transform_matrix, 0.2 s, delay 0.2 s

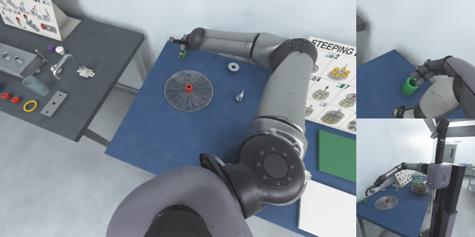R 623 -268 104, 22 30 -93, 84 -54 2, 46, tips 13 11 104, 20 71 105, 5 68 105, -8 34 55. Base. Head -24 67. Camera 104 -26 644, 36 -16 -92, -41 -91 0
matrix: 0.493 0.843 0.216 0.623 0.787 -0.538 0.303 -0.268 0.371 0.020 -0.928 0.104; gripper: 0.046; thumb: 0.013 0.011 0.104; index: 0.020 0.071 0.105; middle: 0.005 0.068 0.105; ring: -0.008 0.034 0.055
base: 0.000 0.000 0.000
head: -0.418 1.171

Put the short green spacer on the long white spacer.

matrix: 0.551 0.781 0.295 0.663 0.693 -0.625 0.360 -0.327 0.465 0.006 -0.885 0.078; gripper: 0.048; thumb: 0.013 0.009 0.104; index: 0.020 0.069 0.105
